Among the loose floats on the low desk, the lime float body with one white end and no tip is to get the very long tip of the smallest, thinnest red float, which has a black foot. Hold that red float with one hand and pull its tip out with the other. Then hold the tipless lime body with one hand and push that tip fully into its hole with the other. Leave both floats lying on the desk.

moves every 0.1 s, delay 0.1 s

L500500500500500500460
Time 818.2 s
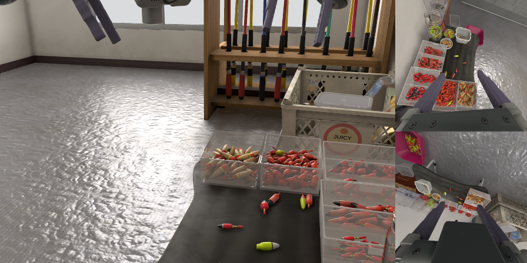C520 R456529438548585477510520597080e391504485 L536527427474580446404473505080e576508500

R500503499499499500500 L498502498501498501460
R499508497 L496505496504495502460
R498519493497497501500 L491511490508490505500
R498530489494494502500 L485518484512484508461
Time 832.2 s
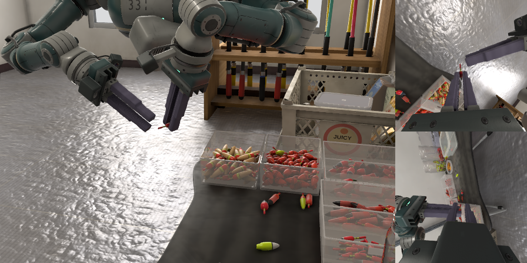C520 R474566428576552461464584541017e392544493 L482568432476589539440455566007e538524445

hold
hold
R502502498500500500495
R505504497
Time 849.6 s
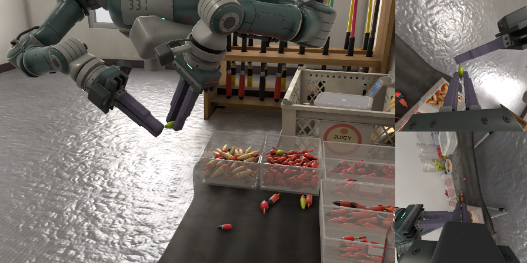C520 R478569426576552461463584540002e396545491 L484569434465589529440455566011e549523449

L499500500499501501500
hold
hold
R501500501 L499500500501499500500
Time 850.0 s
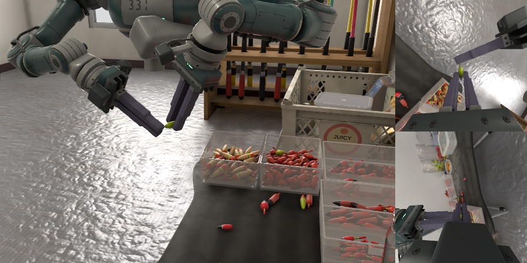C520 R478569426576552461464584541002e397545491 L484569434465589529441455567011e549523449

L499500500501498499500
hold
R502500501
L500501500499502501500
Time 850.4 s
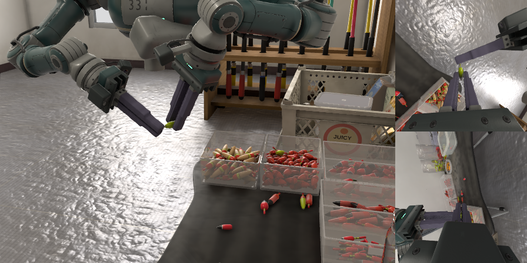C520 R478569426576552461464584541002e396545491 L484568434465589529439455565011e549523449

R502500502 L500501499498505502500
L500501499498505502500
R502500501 L500500500499502501500
L499500500501497499500
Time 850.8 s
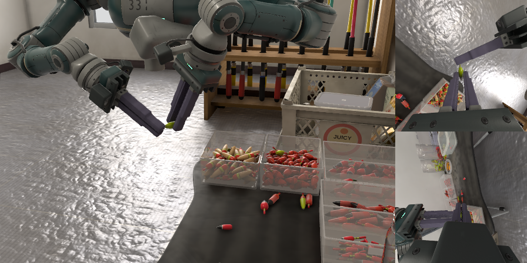C520 R479569426576552461464584541002e397545491 L484569433465589529443455569011e549523449

R502500502 L499500500502494498500
hold
R502500502 L499500500500499501500
R503500502500499499500 L499500499499501501500
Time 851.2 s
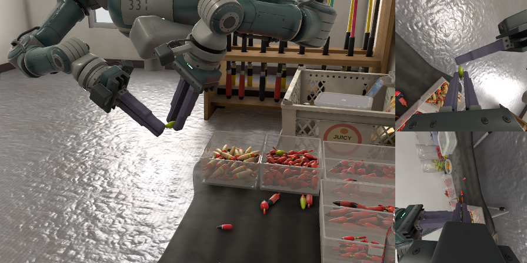C520 R479569426576552460464584541002e397545491 L484569434465589530440455565011e549523449

L499500499499502501500
hold
R502500502
hold
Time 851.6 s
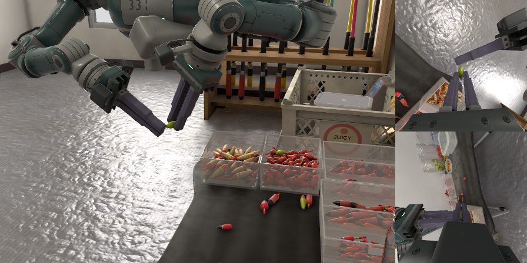C520 R479569426576552460464584541002e397545491 L484569434466589530441455567011e549523449

hold
R500500500
R498500498
hold
R498500498
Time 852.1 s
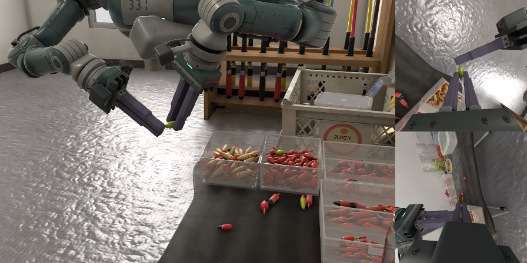C520 R479569426576551461464584541002e397545491 L484569433465589529441455567011e549523449

R499500499
hold
hold
R500500500500501500512
hold
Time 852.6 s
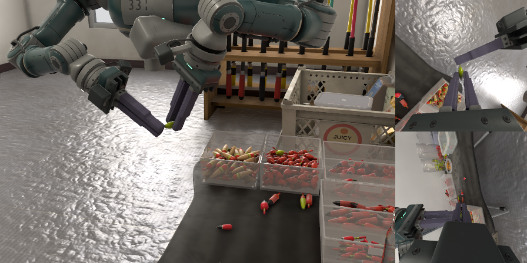C520 R479569426576552461464584541002e396545491 L484568433465589529441455567011e549523449

hold
hold
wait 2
R498499501
R494497503
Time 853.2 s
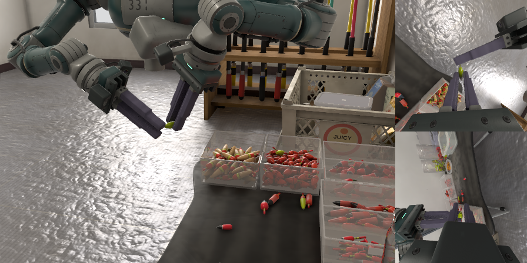C520 R479569426576551461465584541014e396545491 L484569434465589529441455567011e549523449

R487492505500500500526 L502500502499500501500
R480485507 L506500506497501501500
R475480508 L513502501492502503500
R473478506 L520504488486503505500
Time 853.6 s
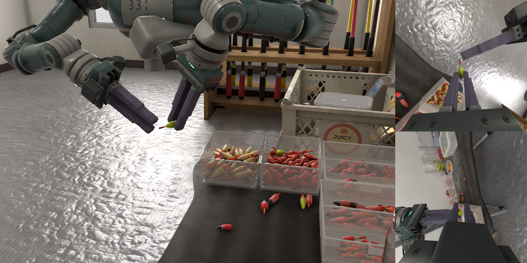C520 R473564428576551460465584541014e390542494 L486569435464589527442456569011e553523451

R477479503 L526507472480505505500
R484485502500499500500 L528508459475507502500
R492492501 L528509452473507498500
L528509450473507495500
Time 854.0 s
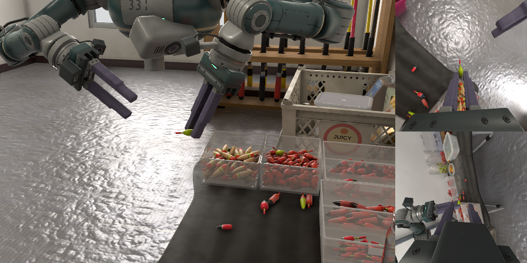C520 R464557430576552461464584541040e385539496 L496571423461592504450476583011e562521457

R499499500 L528509451475507491500
L530509451476507487500
L531510451479508483500
L533512450483509479500
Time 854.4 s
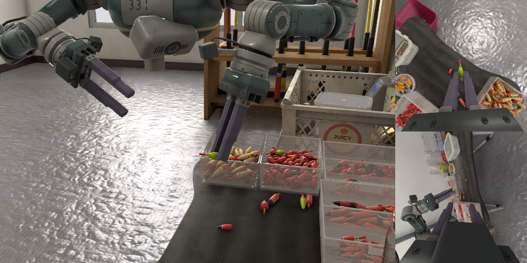C520 R464557430576552461464584541040e385538496 L508575403473593475458512590011e562522457

L532518453489510478500
R500500499 L529527457495511480500
L522535468501512486500
L514540482508511492500
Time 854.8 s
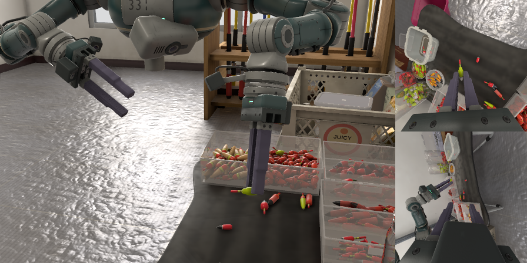C520 R464557430576552461464584541040e385538496 L520584385494594467479531593011e552524451

L507539493510509497500
L502530498509506499500
L500521499505504499500
L500512499
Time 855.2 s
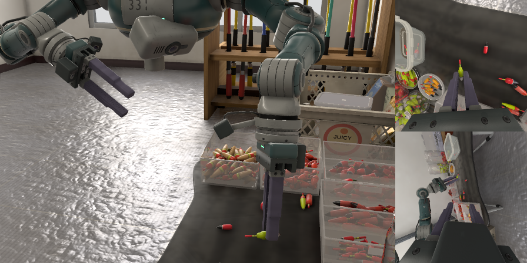C520 R464557430576552461464584541040e385538496 L523598382495598479491520597011e540528446

L500508500501501500516
hold
hold
hold
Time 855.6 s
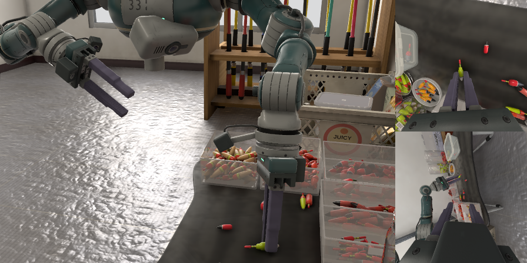C520 R464557430576552461464584541040e385538496 L523600382495598480493519598018e538528446

hold
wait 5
R499501502
hold
hold
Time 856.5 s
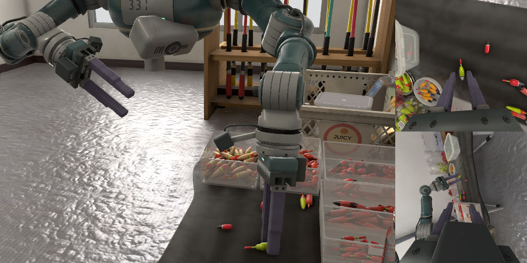C520 R464557429576552461464584541040e385539496 L523600381495598480493520598026e538528446

R500500502
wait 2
L499496502
L500489502500499500514
L500476501496499499500
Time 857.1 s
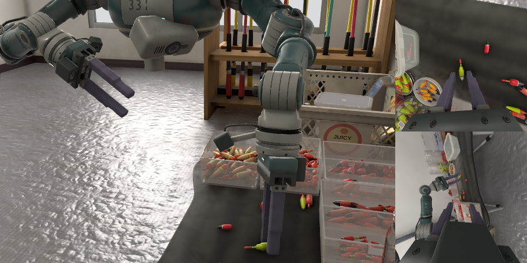C520 R464557430576552461464584541040e385539496 L523600382495598480493519598027e538528446

L501466501493499499500
L502461502490499498500
L501462503488499498500
L500471503490499498500
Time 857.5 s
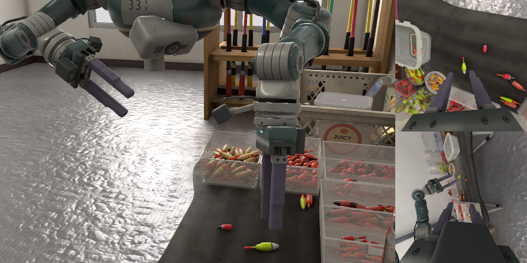C520 R464557430576551461464584541040e385539496 L524586382498595470491530595040e552523450

L499481503494500499500
R499500500 L499491501
L499497500499500500500
hold
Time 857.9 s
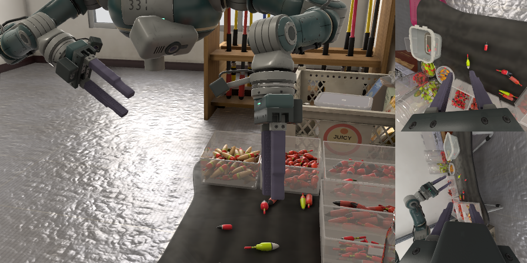C520 R464557430576552461464584541040e385539496 L523579383499593462492538592040e555521452

hold
hold
hold
hold
